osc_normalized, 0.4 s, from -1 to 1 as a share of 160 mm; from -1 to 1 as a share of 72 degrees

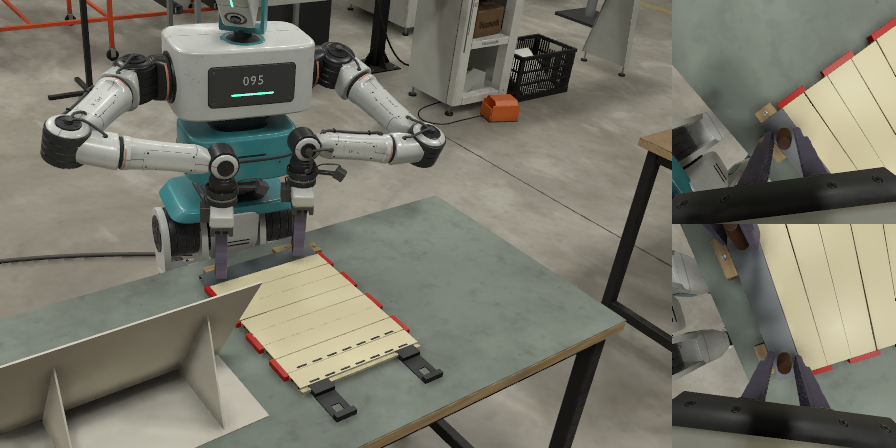R 345 -131 33, 0 0 -100, 96 -29 0, 35. L 308 64 32, 0 0 -100, 96 -29 0, 35. Base. Camera 1732 -557 1006, -77 39 -50, 41 91 8

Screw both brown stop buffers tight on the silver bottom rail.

[0.000, 0.000, 0.000, 0.000, 0.001, -0.002, 0.88, 0.000, 0.000, 0.000, 0.000, 0.000, -0.002, 0.88, 0.000, 0.000, 0.000]
